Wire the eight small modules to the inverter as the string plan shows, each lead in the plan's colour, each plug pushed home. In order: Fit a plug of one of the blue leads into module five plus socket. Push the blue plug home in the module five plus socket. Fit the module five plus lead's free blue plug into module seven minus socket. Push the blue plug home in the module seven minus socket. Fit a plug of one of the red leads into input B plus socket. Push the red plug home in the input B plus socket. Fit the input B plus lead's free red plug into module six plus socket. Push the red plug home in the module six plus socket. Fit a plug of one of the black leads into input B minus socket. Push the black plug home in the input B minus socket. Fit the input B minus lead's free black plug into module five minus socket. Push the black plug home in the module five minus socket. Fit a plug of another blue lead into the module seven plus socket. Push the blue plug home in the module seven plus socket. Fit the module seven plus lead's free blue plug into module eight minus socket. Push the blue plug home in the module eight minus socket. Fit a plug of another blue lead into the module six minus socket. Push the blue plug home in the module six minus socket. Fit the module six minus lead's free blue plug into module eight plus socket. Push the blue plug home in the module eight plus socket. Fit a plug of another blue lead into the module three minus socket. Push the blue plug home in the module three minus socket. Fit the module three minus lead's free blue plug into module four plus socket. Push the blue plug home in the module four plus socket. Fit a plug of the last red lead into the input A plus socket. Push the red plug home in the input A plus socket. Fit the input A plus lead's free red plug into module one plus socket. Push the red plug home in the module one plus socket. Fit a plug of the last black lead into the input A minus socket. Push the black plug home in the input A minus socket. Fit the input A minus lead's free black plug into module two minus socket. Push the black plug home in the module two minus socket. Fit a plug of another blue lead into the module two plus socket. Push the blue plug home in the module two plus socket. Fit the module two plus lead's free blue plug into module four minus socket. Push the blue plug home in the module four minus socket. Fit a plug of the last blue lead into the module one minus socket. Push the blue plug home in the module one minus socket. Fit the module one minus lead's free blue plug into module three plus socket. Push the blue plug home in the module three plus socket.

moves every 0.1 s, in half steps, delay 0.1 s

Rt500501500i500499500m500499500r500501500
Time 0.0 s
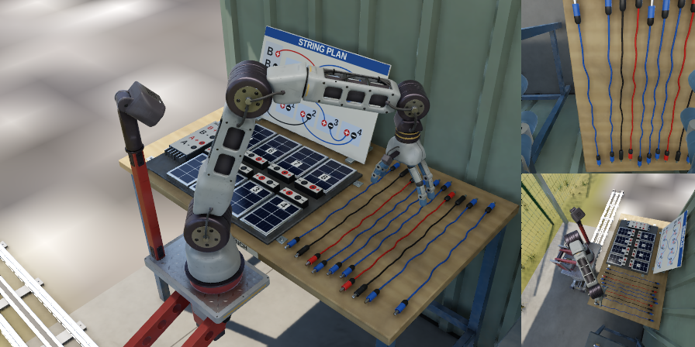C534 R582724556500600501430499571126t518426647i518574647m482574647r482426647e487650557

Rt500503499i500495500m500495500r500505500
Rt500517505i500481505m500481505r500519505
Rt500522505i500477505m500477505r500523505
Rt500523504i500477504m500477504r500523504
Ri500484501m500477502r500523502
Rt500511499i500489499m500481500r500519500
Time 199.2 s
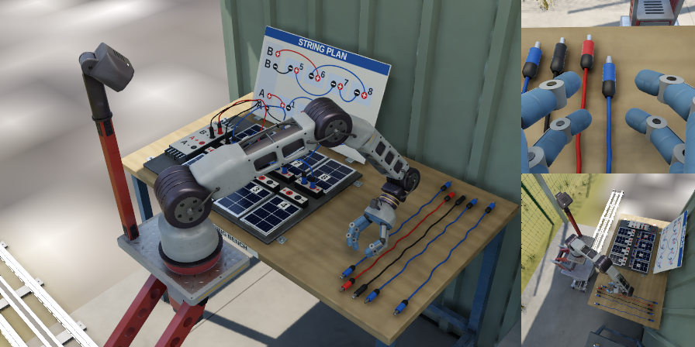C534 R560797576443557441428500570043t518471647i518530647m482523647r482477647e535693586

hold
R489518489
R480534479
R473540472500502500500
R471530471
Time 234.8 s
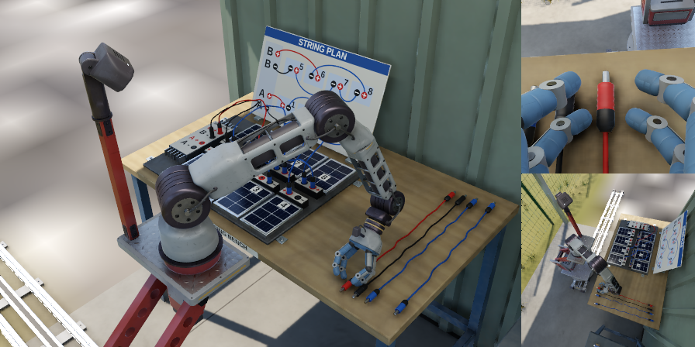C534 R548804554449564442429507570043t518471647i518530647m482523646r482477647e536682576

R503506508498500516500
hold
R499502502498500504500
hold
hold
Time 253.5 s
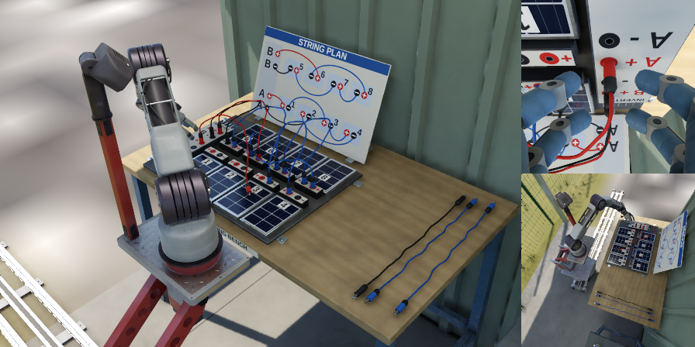C534 R416779728539581545425499567043t518471647i518530647m482523646r482477646e413663634

R497446423500446515500
R509444415496444520500
R518448412493448523500
R521464433491462518500
R516482461493480512500
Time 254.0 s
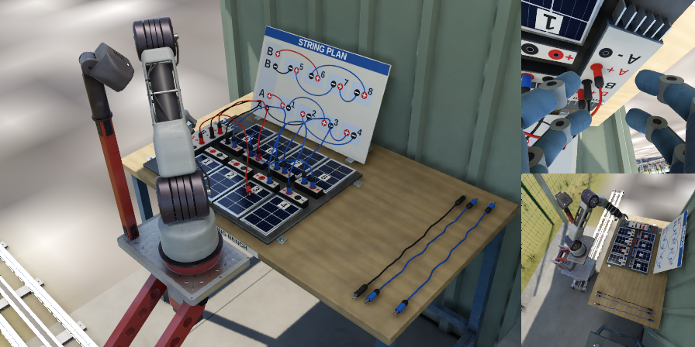C534 R415765708503583556405486527043t518471647i518530647m482523646r482477646e426638616

R512492481497488507500
R513492484498490506500
R514494482494490504500
R515494480494492504500
R512492481494492504500
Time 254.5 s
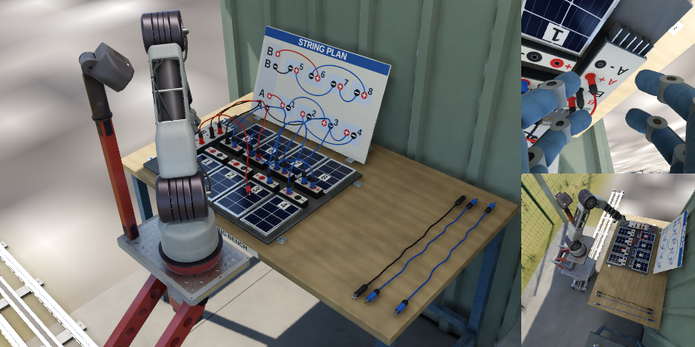C534 R418761701489585552403479514043t518471647i518530647m482523646r482477646e432633610

R511490483494492504500
R514492482494492504500
R520488478493488506500
R541484463485478509500
R565480447477470510500
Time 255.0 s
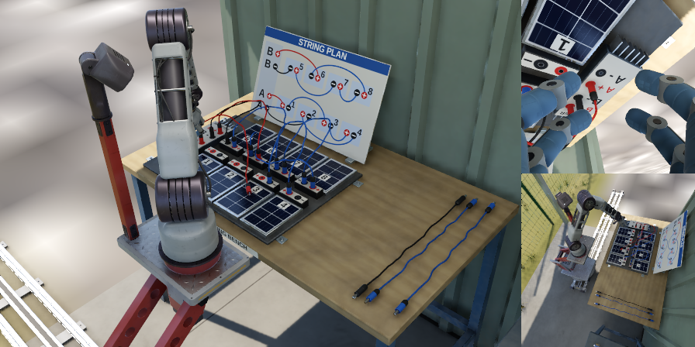C534 R422759696482587546403476507043t518471647i518530647m482523646r482477646e437631607

R582478436465464505500
R588478437460462499500
R589480441455462488500
R583480445454462479500
R575480453453464472500
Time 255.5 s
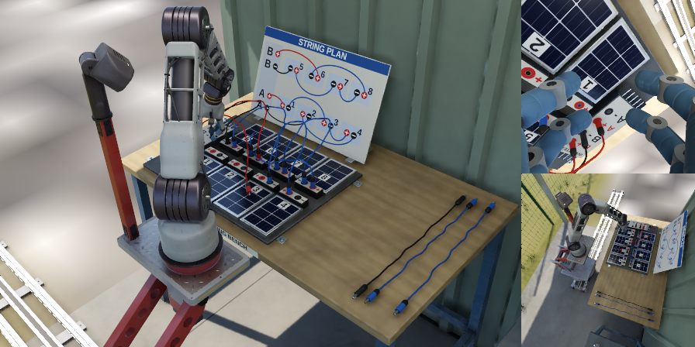C534 R441753681471595512405473485043t518471647i518530647m482523646r482477646e449629604

R569482459455468467500
R557482465457470463500
R549484470458474461500
R540488477463478463500
R529492482470482468500
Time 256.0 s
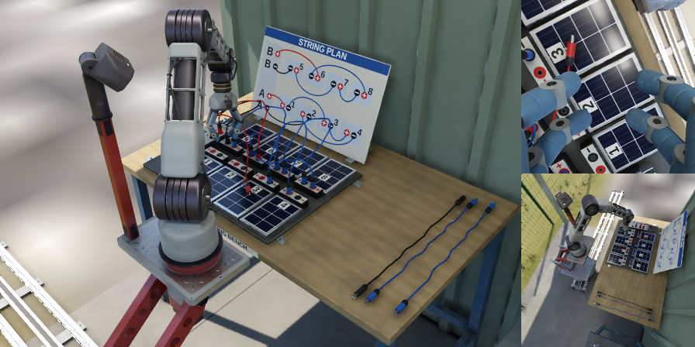C534 R458749668500596470406490466043t518471647i518530647m482523646r482477646e448633610

R519494486479488476500
R513496490485492483500
R507496494490496492500
hold
hold
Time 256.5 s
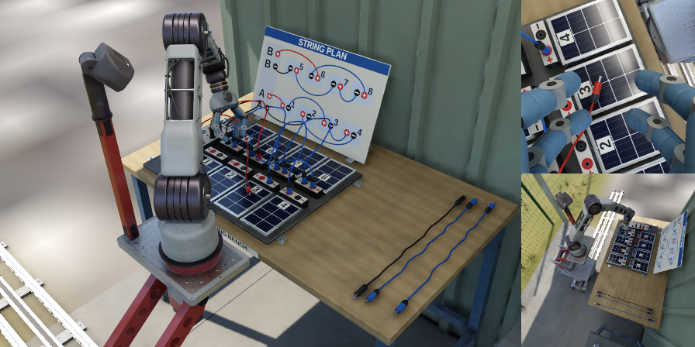C534 R464747664521587455409500458043t518471647i518530647m482523646r482477646e445637615

R505524513494504498500
R512548529488510497500
R520578547483518495500
R522592552481522494500
R526612554479524494500
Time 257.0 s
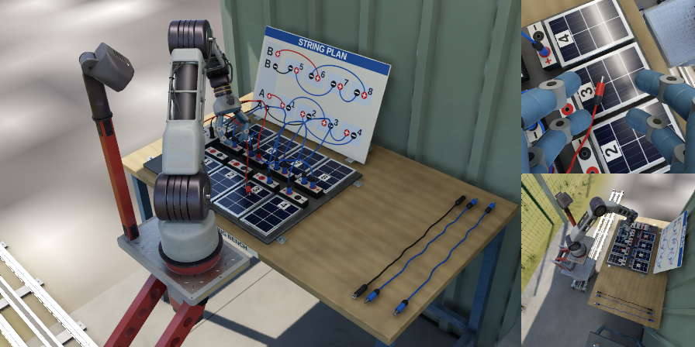C534 R466755669519583447407499464043t518471647i518530647m482523646r482477646e447647626

R523614544480522492500
R517606526480520492500
R511590511481516494500
R506566500486512497500
R503546497490508498500
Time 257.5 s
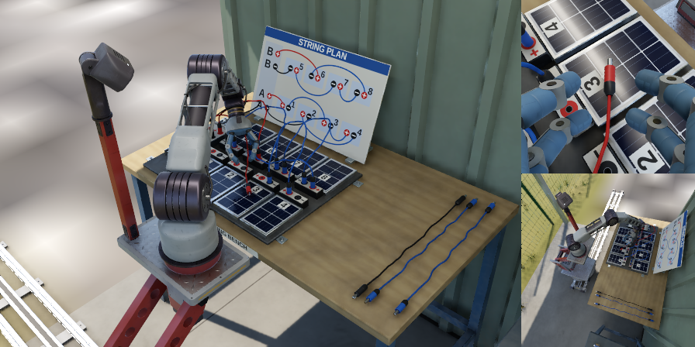C534 R471781678512570429402500482043t518471647i518530647m482523646r482477646e453682646

R502522496
R501510498498500499500
hold
hold
R500512489504500502500
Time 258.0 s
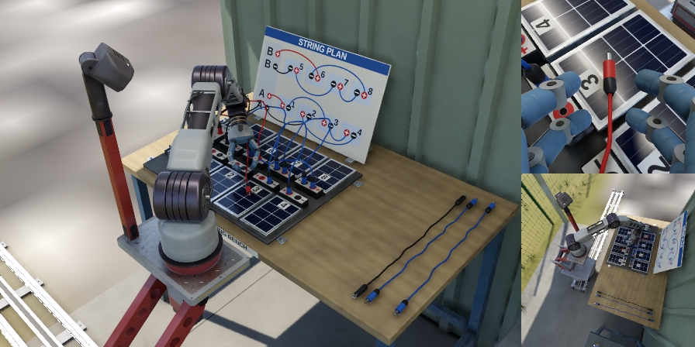C534 R471788677511566426401500486043t518471647i518530647m482523646r482477646e454690648

R502526479508500501500
R503536471513498501500
R504536469513498501500
R505530465510500502500
R505522465
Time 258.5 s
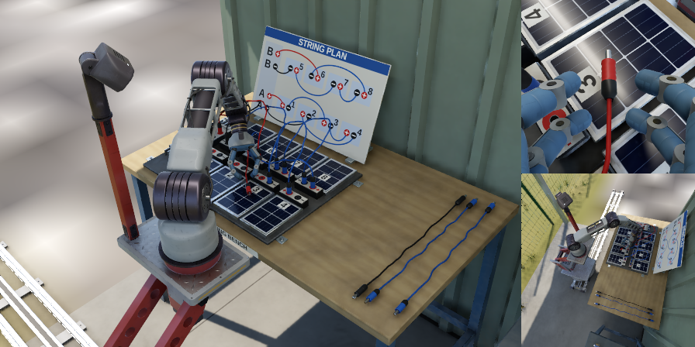C534 R471794672511571431401500485043t518471647i518530647m482523646r482477646e455685646

R505512467
R502506473502500501500
R502502486
hold
hold
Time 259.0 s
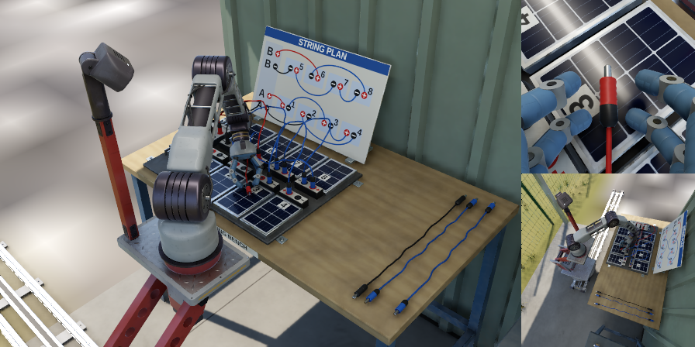C534 R473797665510573433401500485043t518471647i518530647m482523646r482477646e456680645

hold
R500500500
R501502498
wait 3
Rm500486499r500514499
Rm500480493r500520493
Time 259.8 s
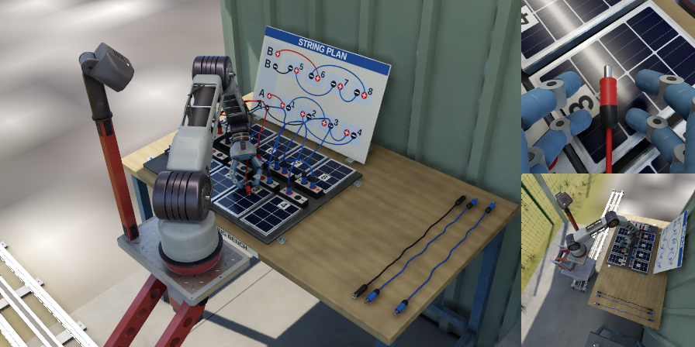C534 R473798665510573433401500485043t518471647i518530647m482523646r482477646e456681645

Rm500480493r500520493
Rm500481491r500519491
Rm500481491r500519491
hold
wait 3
R498476504504502502500
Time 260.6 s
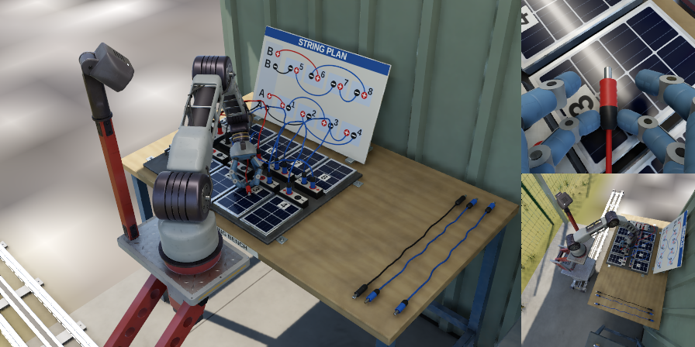C534 R473798665510573433401500485043t518471647i518530647m482514645r482486645e456681645

R495452507510508506500
R490444513524516514500
R485456520537524521500
R481462525547530523500
R477464530552532521500
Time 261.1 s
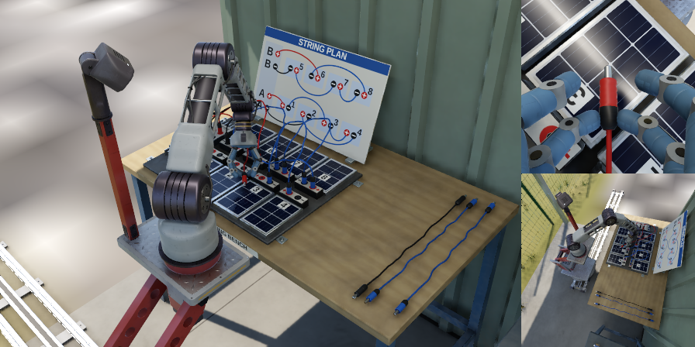C534 R470788669494585448400491497043t518471647i518530647m482514645r482486645e459668638

R474464533553534517500
R470464535552536515500
R464464540553536509500
R460464546553536502500
R454466555554536496500
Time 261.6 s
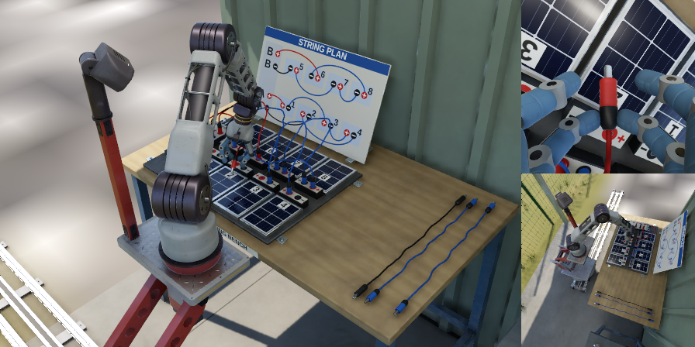C534 R461779679474597497405475519043t518471647i518530647m482514645r482486645e462648623

R450470564552536489500
R443476572550536479500
R441486575544534472500
R455496557531524476500
R468500541519516484500
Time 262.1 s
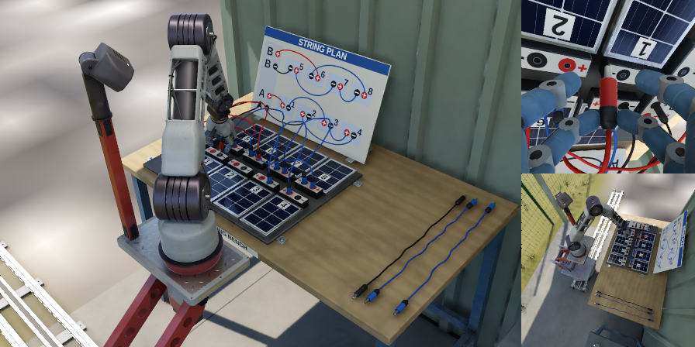C534 R449773697496591542410478538043t518471647i518530647m482514645r482486645e449638616

R478500532513510490500
R477502530509510489500
R481504527507510488500
R481504527507510488500
R479504530510512487500
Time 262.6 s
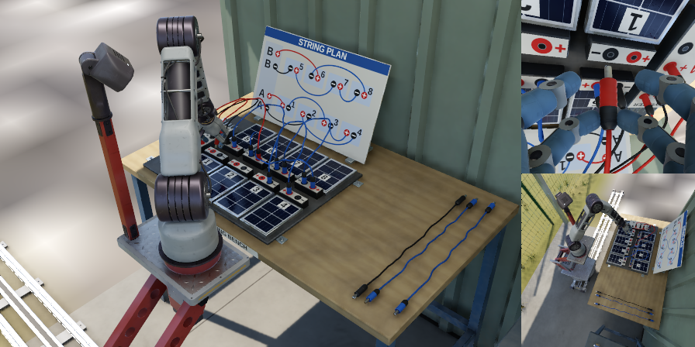C534 R444774705510586550412484545043t518471647i518530647m482514645r482486644e440641620

R465514548514520477500
R453526567517530468500
R455544562513530469500
R470550548509524478500
R488548530505514489500
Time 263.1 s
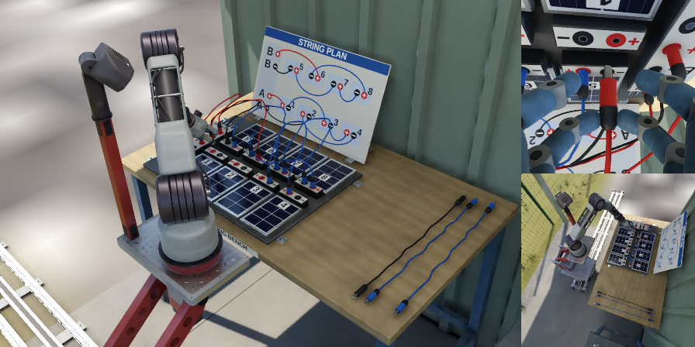C534 R436780717538575553421497561043t518471647i518530647m482514645r482486644e425653629

R496538516
R500522504
hold
hold
hold
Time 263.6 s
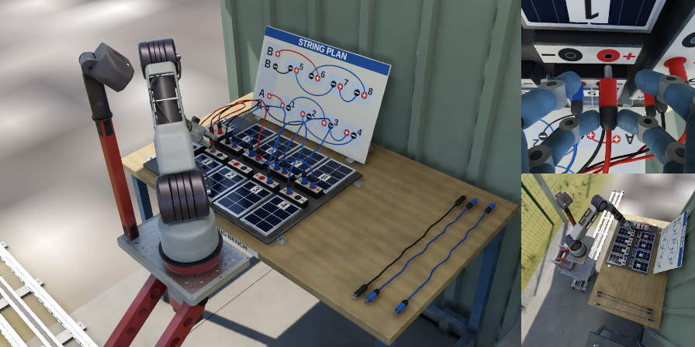C534 R436787720543573553423499564043t518471647i518530647m482514645r482486644e421662635

hold
hold
hold
R499508502499500497500
R498514504500500496500
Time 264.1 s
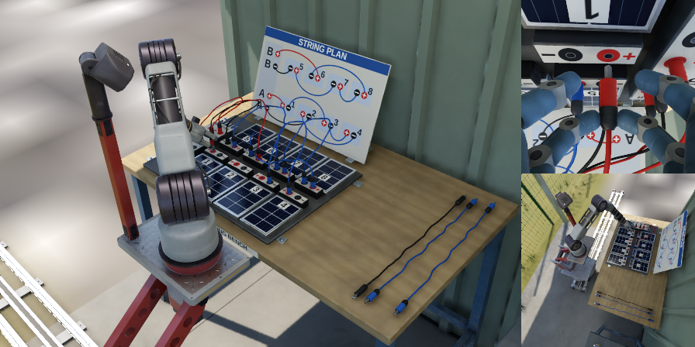C534 R436787720543573553423499564043t518471647i518530647m482514645r482486644e421662635

R498516504
R499510502
R500508500
R500508500
R500508500
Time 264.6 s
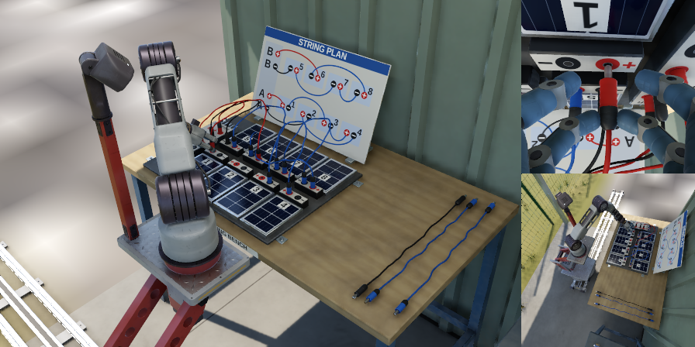C534 R435790721544573553423500564043t518471647i518530647m482514645r482486644e420665636

R500508500
hold
hold
hold
hold
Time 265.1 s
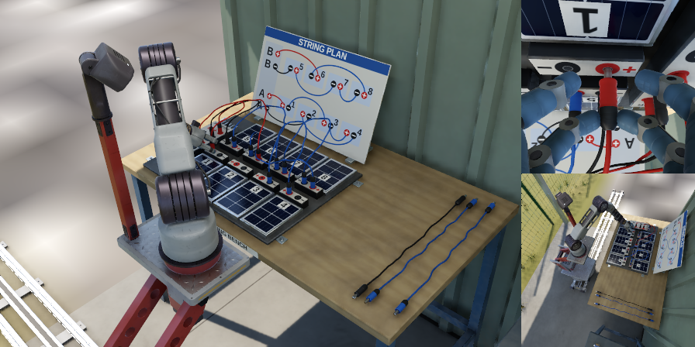C534 R435791721544572553423500564043t518471647i518530647m482514645r482486644e420666637

R502506501
R502512501
R502514501
R500516500
hold
R500508500
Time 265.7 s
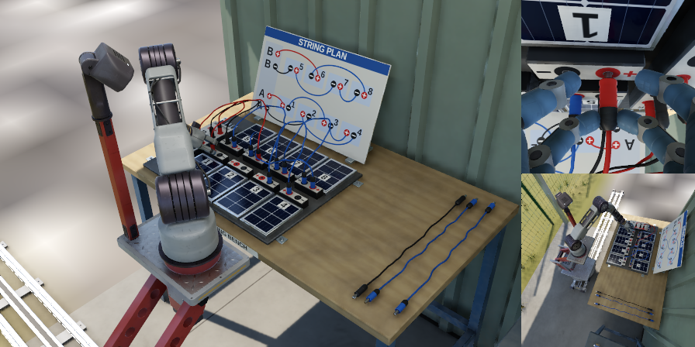C534 R436793721544572553423500564043t518471647i518530647m482514644r482486644e419667638

hold
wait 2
Rm500502499r500498499
Rm500510499r500490499
Rm500509498r500491498
Rm500510498r500490498
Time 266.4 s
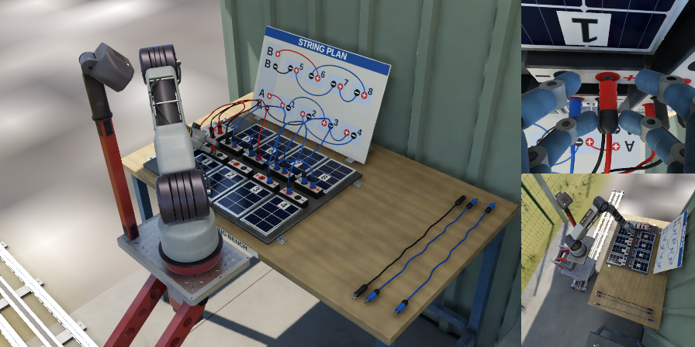C534 R436794721544572553423500564043t518471647i518530647m482518643r482482643e419668638

Rm500506502r500494502
Rm500502503r500498503
Rm500498504r500502504
Rm500497502r500503502
hold
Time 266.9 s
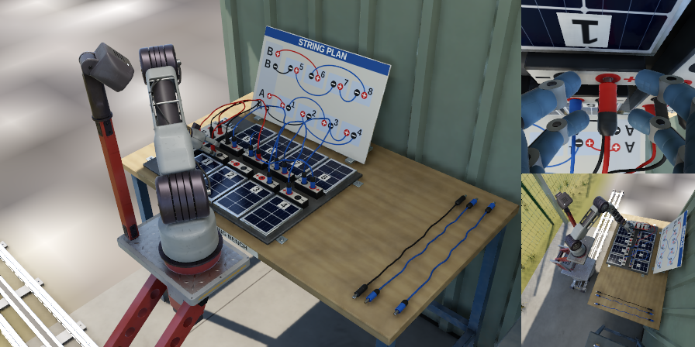C534 R436794721544573553423500564043t518471647i518530647m482525646r482475646e419668638

hold
hold
R503488499492502503500
R503476499485502509500
R502468501484500513500
R501470503488498514500
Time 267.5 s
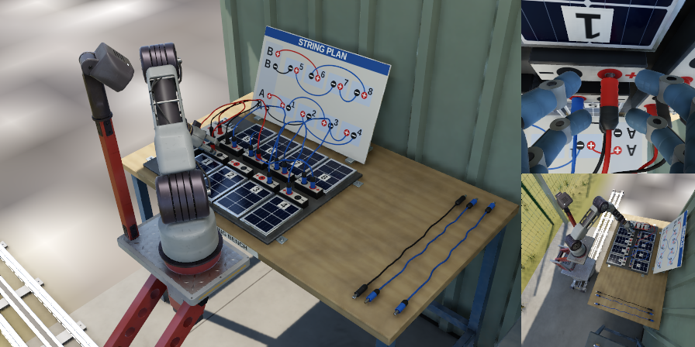C534 R436792721543576549424501565043t518471647i518530647m482523646r482477646e421666637

R502480501492498510500
hold
hold
hold
Rm500492501r500510501
Rm500480493r500520493
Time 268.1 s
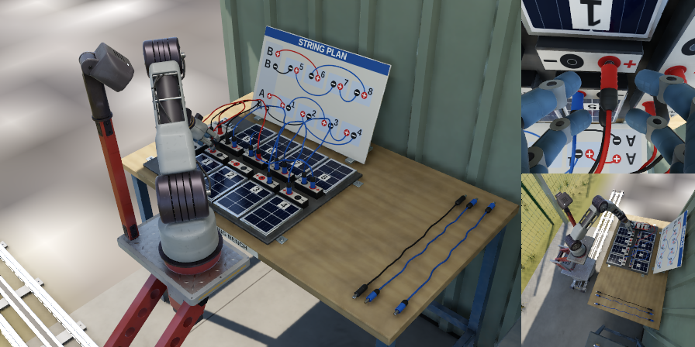C534 R436788721537582544423500564043t518471647i518530647m482523646r482477646e424662635

Rm500480493r500520493
Rm500481491r500519491
Rm500482490r500518490
Rm500482490r500518490
Rr500518490
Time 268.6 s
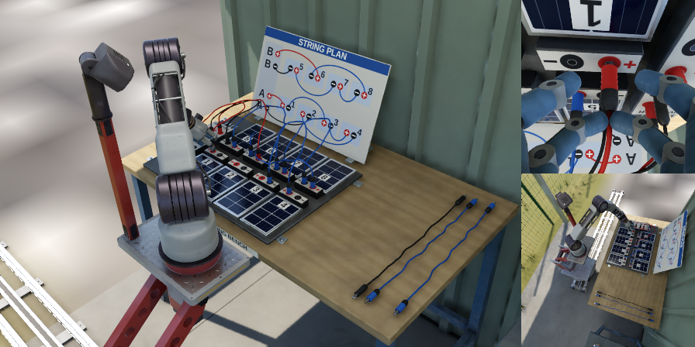C534 R436788721537582544423500564043t518471647i518530647m482508642r482492642e424662635

Rm500482490r500518490
hold
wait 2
R498508499
R498516499
R496524498
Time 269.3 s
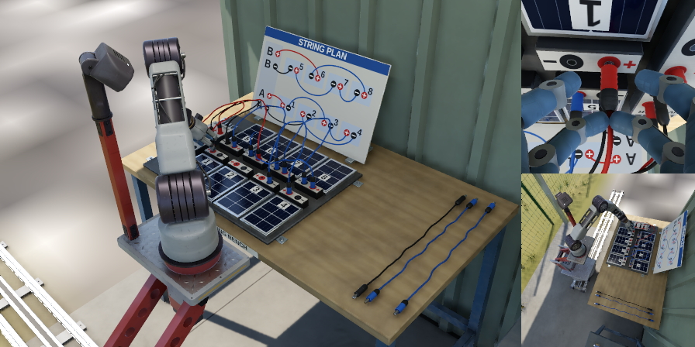C534 R436788721537582544423500564043t518471647i518530647m482508642r482493642e424662635

R499532497
R501538498r500518490
R503538499
R501534498
R502530496
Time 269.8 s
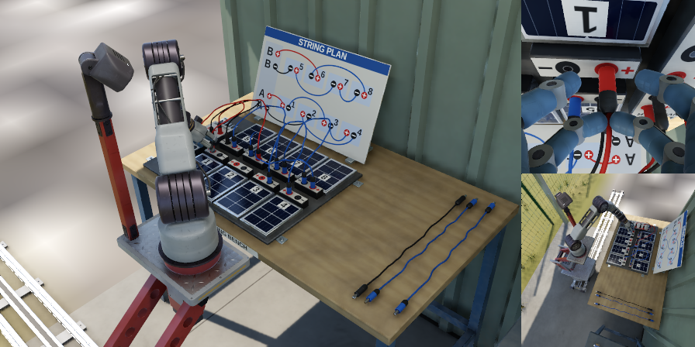C534 R435790721538581546423500564043t518471647i518530647m482508641r482491641e423664636

R502516496
R500500494
R500498496
hold
hold
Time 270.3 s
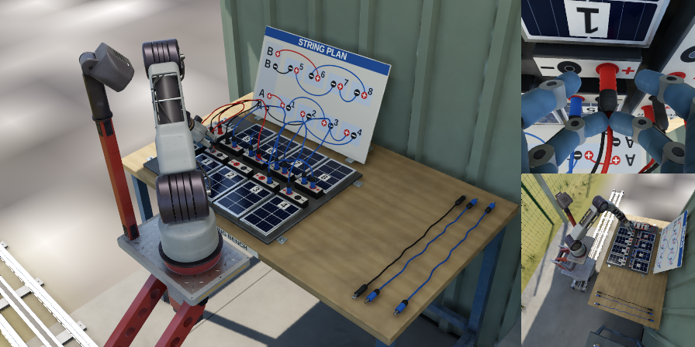C534 R435790721537581545423500564043t518471647i518530647m482508642r482492641e423663636

R501502498r500518490
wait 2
Rm500495498r500505498
Rm500510500r500490500
Rm500509498r500490499
Rm500509498r500488501
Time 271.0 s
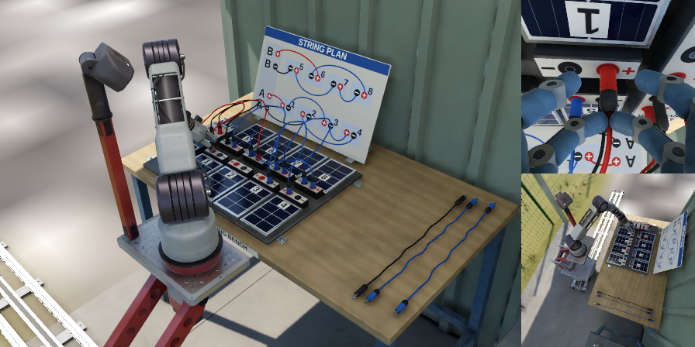C534 R435790720537582544423500564043t518471647i518530647m482509642r482491642e423663636

Rm500512503r500489504
Rm500507505r500493505
Rm500503504
Rm500501503
Rm500500502
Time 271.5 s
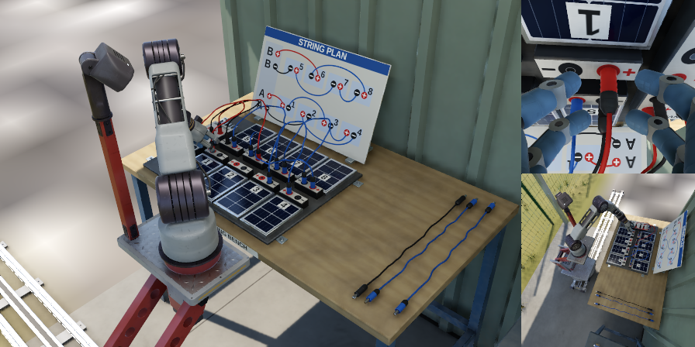C534 R435790720537582544423500564043t518471647i518530647m482522645r482476646e423663636

Rr500501501
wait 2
R490482487
R479464472
R472448456499496502500
R476444447500490504500
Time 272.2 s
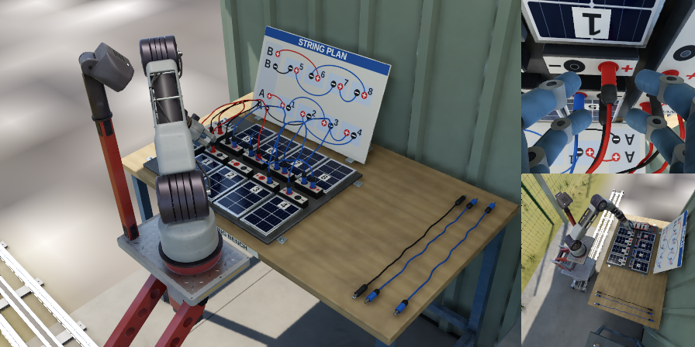C534 R432785717537582545423500564043t518471647i518530647m482523646r482477647e422659633

R479432431499480508500
R483428413497474512500
R498428400497474514500
R511438392494476515500
R534454391491480516500
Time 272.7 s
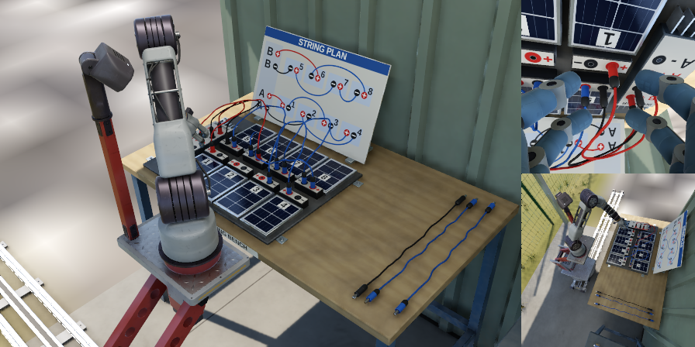C534 R428768696520585549413493548043t518471647i518530647m482523646r482477647e426638616

R555472393489486517500
R574490398486492518500
R586504405486498518500
R593516410484502519500
R592520412484506519500
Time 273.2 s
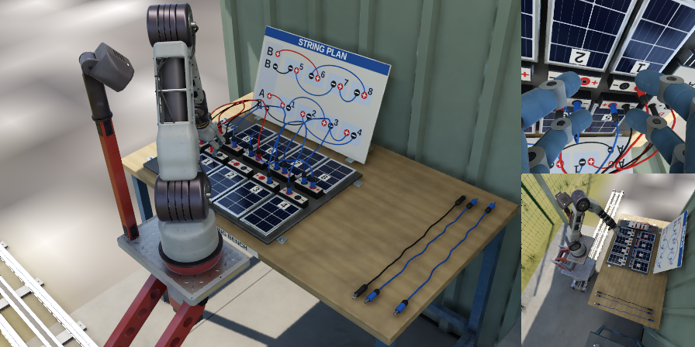C534 R444762671503591542410484541043t518471647i518530647m482523646r482477647e440624597

R594520413481508520500
R593518415481510520500
R593520415483510521500
R590518416484512524500
R592518417484514524500
